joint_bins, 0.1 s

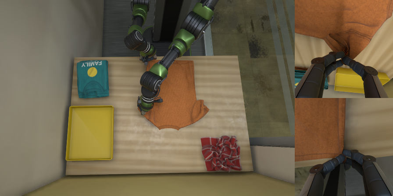R joints 7 -9 126 44 -112 106, 381 -185 42, 0 0 -100, -5 -100 0, 0, tips 0 -6 142, 12 6 144, -12 7 144. L joints -37 51 46 -18 -59 -130, 679 -226 98, 0 -24 -97, 100 6 -1, 0, tips 0 5 142, 12 -7 145, -12 -6 144. Torso joints 557. Base. Camera 859 -205 1093, -22 1 -97, 1 100 1

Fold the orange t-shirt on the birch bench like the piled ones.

125 129 129 128 128 132 0 128 128 128 128 128 128 128 128 128 130 125 137 129 122 125 0 128 128 128 128 128 128 128 128 128 128 128 128 128
